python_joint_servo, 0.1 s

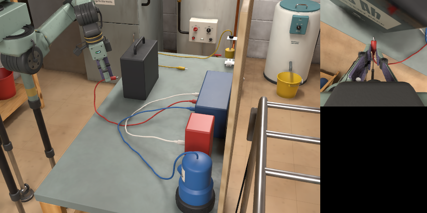R joints -84 103 60 139 68 98 92, 526 67 84, 15 8 -99, 47 -88 0, 12. Torso joints 598. Base. Camera 1033 -943 694, -24 79 -56, 96 27 -2
arm.servo_j([-1.471, 1.800, 1.048, 2.430, 1.194, 1.710, 1.614])
arm.gripper.move(0.012)
torso.move(0.598)
base.move(0.000, 0.000, 0.000)

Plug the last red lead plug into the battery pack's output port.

arm.servo_j([-1.577, 1.763, 1.062, 2.432, 1.222, 1.691, 1.882])
arm.gripper.move(0.000)
